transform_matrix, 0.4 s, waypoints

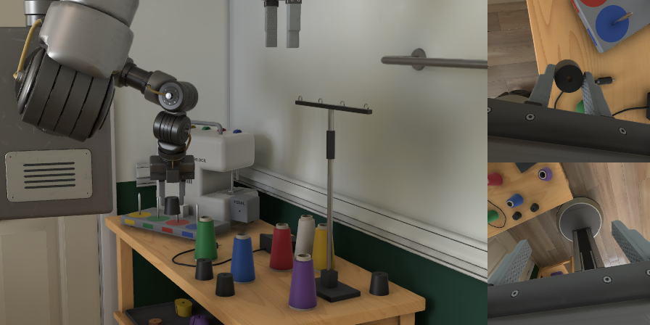R 456 27 540, 0 0 -100, 0 -100 0, 110. L 351 589 133, 4 33 -94, 99 -14 0, 36. Base. Camera 40 -1218 544, 26 95 -17, 96 -27 0
right matrix: 1.000 0.000 0.000 0.456 0.000 -1.000 0.000 0.027 0.000 0.000 -1.000 0.540; gripper: 0.110
left matrix: 0.129 0.991 0.042 0.351 0.933 -0.135 0.333 0.589 0.335 -0.004 -0.942 0.133; gripper: 0.036
base: 0.000 0.000 0.000

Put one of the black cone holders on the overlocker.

right matrix: 1.000 0.000 0.000 0.456 0.000 -1.000 0.000 0.027 0.000 0.000 -1.000 0.539
left matrix: -0.073 0.997 -0.029 0.336 0.937 0.078 0.341 0.745 0.342 -0.003 -0.940 0.157; gripper: 0.032
